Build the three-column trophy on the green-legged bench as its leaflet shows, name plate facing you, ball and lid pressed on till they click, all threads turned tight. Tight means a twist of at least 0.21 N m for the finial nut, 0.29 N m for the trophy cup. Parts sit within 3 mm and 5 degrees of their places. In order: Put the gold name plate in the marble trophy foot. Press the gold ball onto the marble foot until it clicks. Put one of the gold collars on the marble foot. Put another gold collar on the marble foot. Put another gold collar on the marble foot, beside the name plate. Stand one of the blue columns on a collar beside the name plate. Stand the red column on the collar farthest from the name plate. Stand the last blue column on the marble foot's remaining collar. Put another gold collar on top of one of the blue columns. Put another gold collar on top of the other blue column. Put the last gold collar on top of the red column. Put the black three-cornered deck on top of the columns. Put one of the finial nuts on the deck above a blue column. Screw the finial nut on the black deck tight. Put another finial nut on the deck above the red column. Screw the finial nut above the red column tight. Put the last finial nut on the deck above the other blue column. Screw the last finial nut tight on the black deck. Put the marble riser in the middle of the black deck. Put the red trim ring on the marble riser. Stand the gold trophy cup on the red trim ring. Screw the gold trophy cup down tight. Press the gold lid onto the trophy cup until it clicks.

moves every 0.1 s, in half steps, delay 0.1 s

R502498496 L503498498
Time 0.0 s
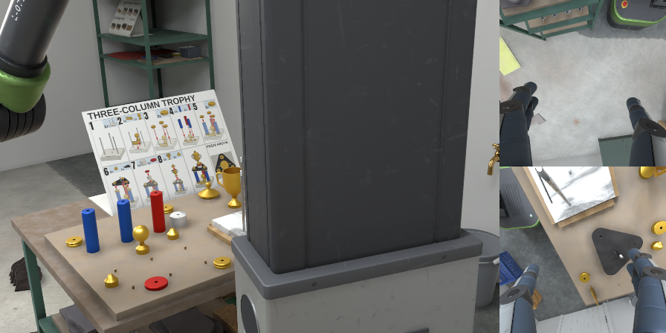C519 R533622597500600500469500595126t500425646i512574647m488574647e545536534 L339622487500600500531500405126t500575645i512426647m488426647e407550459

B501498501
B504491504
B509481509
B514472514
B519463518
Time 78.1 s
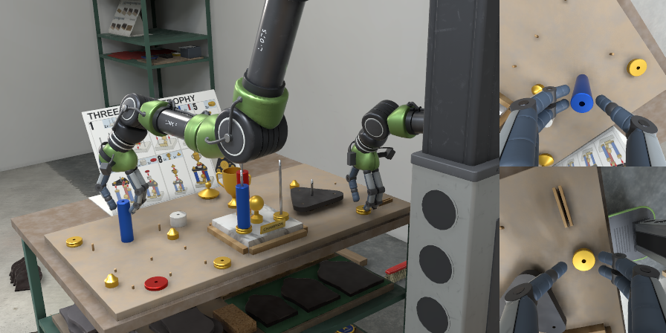C519 R564651606500600500542500409045t500468645i512531646m488531647e630577529 L419637578500600500403500526038t500528645i512473647m488473646e496577511

hold
hold
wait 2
Lt500496501i500506500m500504501
hold
Lt500496500m500504500
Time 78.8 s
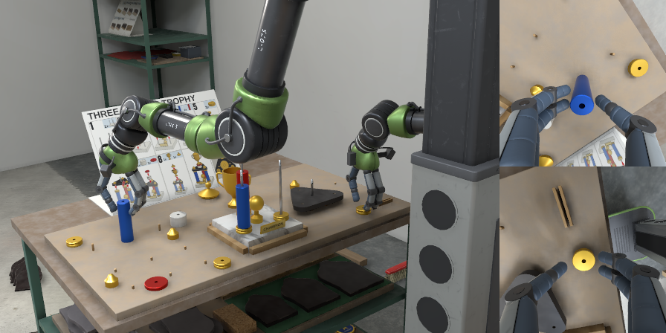C519 R564651606500600500542500409045t500468645i512531646m488531647e630577529 L419638578500600500403500526034t500526646i512475647m488474647e496577511

Lt500494500i500506500m500506500
Lt500494500i500506500m500506500
Lt500495500i500506500m500505500
Lt500500499i500501500m500505500
Lt500501499i500501499m500505500
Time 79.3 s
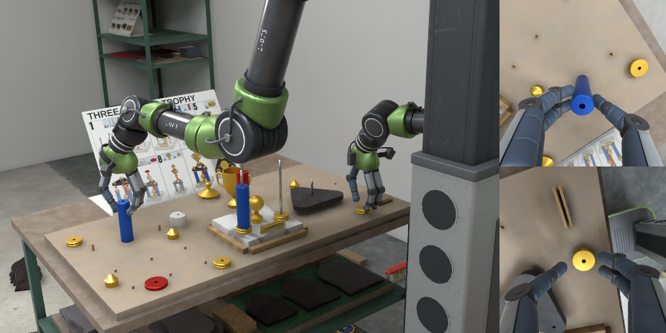C519 R564651606500600500542500409045t500468645i512531646m488531647e630577529 L419638578500600500403500526023t500521646i512480648m488482647e496577511

Lm500506500
Lt500495499i500505498m500501499
Lt500489497i500508498m500503498
Lt500488496i500509497m500505497
L500490497t500490497
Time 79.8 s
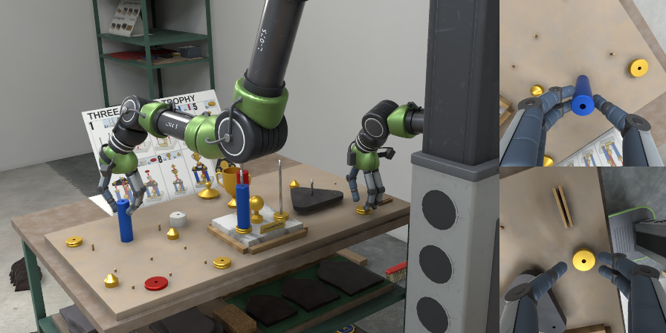C519 R564651606500600500542500409045t500468645i512531646m488531647e630577529 L419638578500600500403500526021t500520645i512481647m488483647e496577511

L500476497m500507497
L502460499i500510497
L502448499m500507498
L514438499500502500500
L536434502t500490497
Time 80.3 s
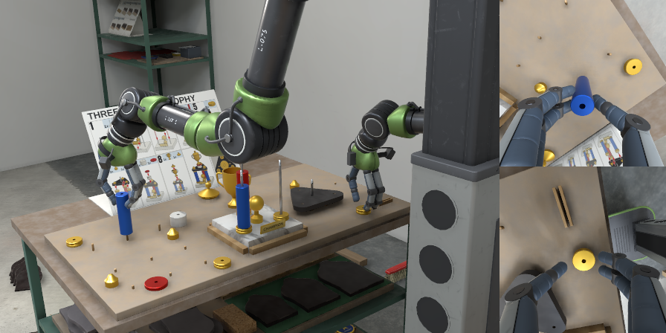C519 R564651606500600500542500409045t500468645i512531646m488531647e630577529 L419632578500600500403500526021t500520645i512481647m488484646e496577511

L567432504500506500500
L598436506500508500500t500489496m500508497
L619438508500510500500t500488496i500511497m500509497
L632440509499510498500t500487496i500512497
L635440509499510498500
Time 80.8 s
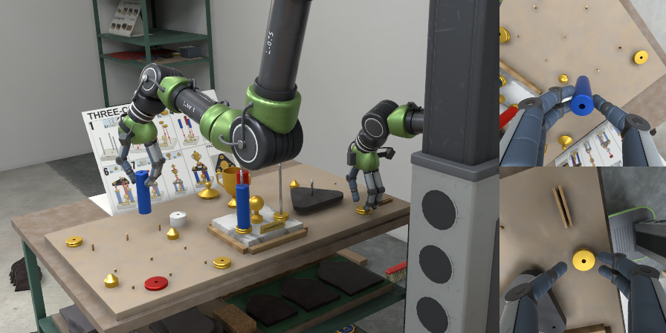C519 R564651606500600500542499409045t500468645i512531646m488531647e630577529 L434620579499600500405499530020t500520645i512481647m488484646e502579507

L635440509499510498500i500512496
L635440509499512498500
L635442509499512498500
L636442508499512498500
L637442510502510499500
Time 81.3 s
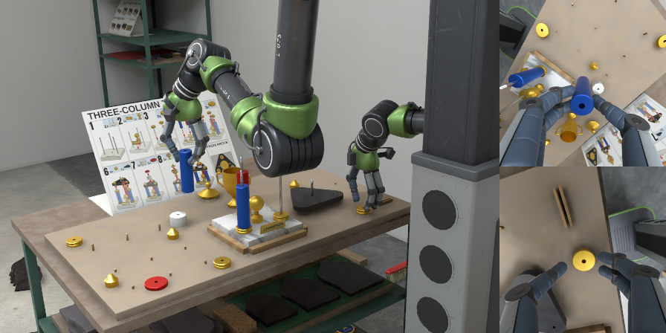C519 R564651606500600500542500409045t500468645i512531646m488531647e630577529 L460608580499600500407499538020t500519645i512481647m488484646e511581501

L637442510500510497500
L637442510499510498500
L636442511499512498500
L636444511499512498500
L635446509499512498500
